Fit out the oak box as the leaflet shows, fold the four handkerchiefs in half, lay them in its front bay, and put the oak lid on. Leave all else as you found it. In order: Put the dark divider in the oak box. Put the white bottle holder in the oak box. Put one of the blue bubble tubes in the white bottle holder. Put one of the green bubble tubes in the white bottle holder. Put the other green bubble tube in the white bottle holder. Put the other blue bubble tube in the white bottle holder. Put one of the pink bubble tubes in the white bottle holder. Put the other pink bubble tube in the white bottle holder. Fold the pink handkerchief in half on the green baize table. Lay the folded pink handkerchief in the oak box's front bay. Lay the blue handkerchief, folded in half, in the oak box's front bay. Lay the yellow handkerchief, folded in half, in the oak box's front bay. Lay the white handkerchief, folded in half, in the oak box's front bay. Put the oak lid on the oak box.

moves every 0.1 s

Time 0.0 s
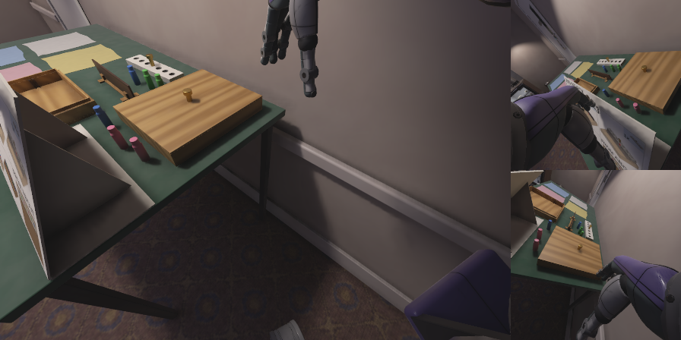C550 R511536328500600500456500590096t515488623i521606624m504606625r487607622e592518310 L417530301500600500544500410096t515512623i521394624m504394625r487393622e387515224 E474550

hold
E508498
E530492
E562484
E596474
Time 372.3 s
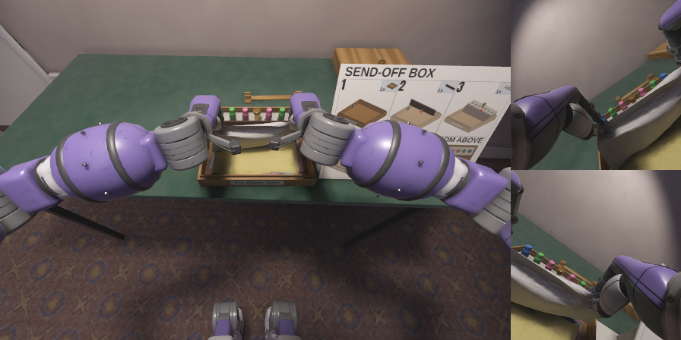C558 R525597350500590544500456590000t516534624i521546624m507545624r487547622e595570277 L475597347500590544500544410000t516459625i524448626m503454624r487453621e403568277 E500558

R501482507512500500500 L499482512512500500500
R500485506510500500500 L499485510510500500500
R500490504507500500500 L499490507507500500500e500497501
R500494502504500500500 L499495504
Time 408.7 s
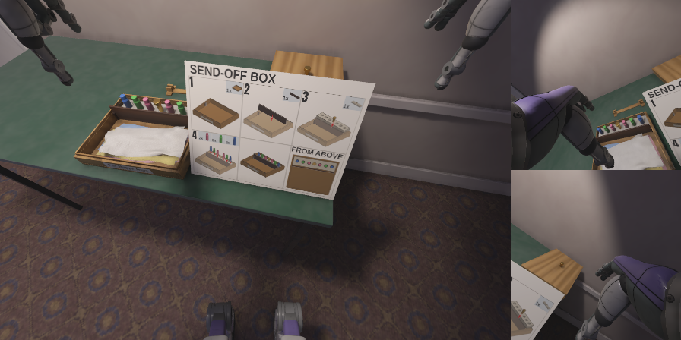C558 R571543331505597526519474595096t515488623i524606624m506606625r490540566e619536257 L427543332497597526513526404061t515505625i515401625m506457574r490460566e376533252 E500558

B500475506
B500477505
B499479504
B499482504
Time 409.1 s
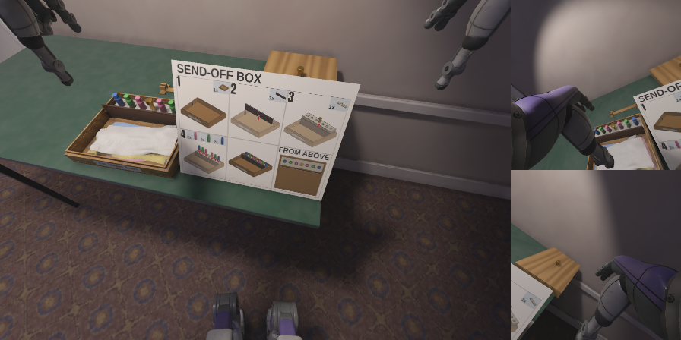C558 R571543331505597526519474595096t515488623i524606624m506606625r490540566e620535257 L427543332497597526513526404061t515505625i515401625m506457574r490460566e376533252 E500558

B499484504
B500487503
B500490502
B500493501
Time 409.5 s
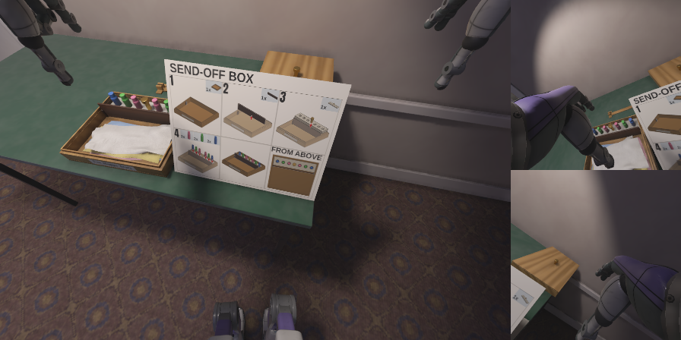C558 R571543331505597526519474595096t515488623i524606624m506606625r490540566e620535257 L427543332497597526513526404061t515505625i515401625m506457574r490460566e377533252 E500558

B500495501
hold
B500498501
B501495503
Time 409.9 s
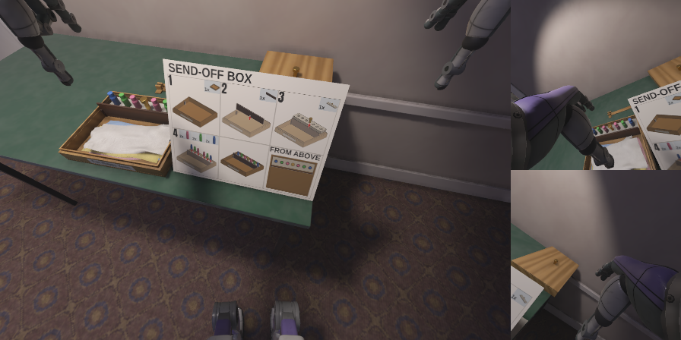C558 R571543331505597526519474595096t515488623i524606624m506606625r490540566e621536257 L427543332497597526514526404061t515505625i515401625m506457574r490460566e377533252 E500558

B502490506
B503485510
B504481512
B505478514
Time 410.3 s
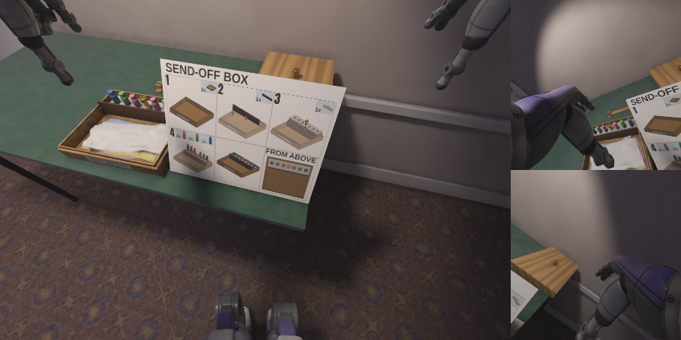C558 R571543331505597526519474595096t515488623i524606624m506606625r490540566e620536257 L427543332497597526513526404061t515505625i515401625m506457574r490460566e376533253 E500558

B506474517
B506471519
B507468521
B508466522
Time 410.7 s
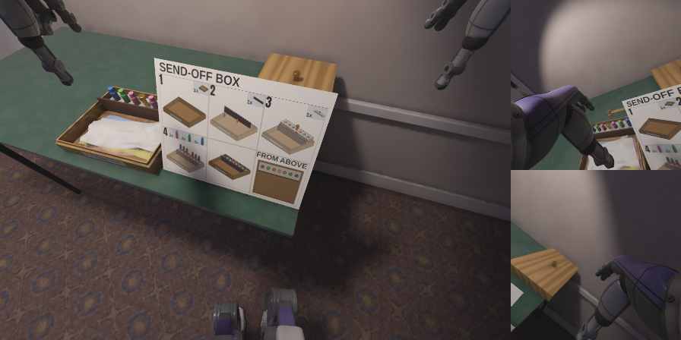C558 R571543331505597526519474595096t515488623i524606624m506606625r490540566e619536256 L427543332497597526513526404061t515505625i515401625m506457574r490460566e376533253 E500558

B509464524
B509463525
B509462525
B509461525
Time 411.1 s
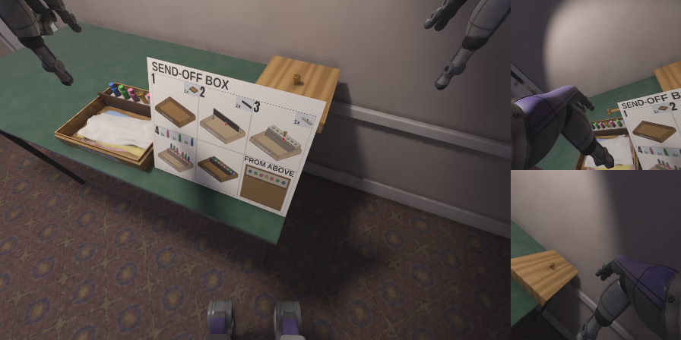C558 R571543331505597526519474595096t515488623i524606624m506606625r490540566e619536256 L427543332497597526513526404061t515505625i515401625m506457574r490460566e376533253 E500558

B509461525
B509462525
B508463524
B508464524
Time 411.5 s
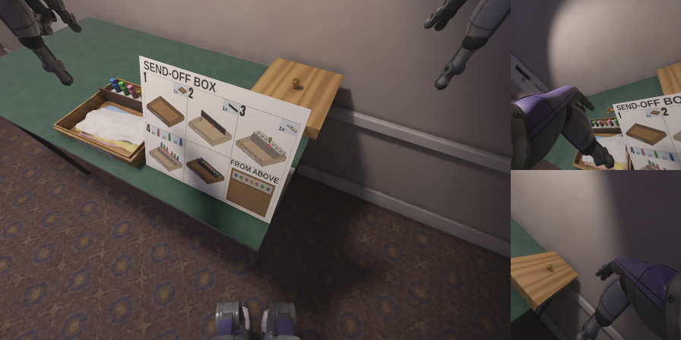C558 R571543331505597526519474595096t515488623i524606624m506606625r490540566e619535256 L427543332497597526513526404061t515505625i515401625m506457574r490460566e376533253 E500558

B508467522
B507469521
B506472518
B506475516
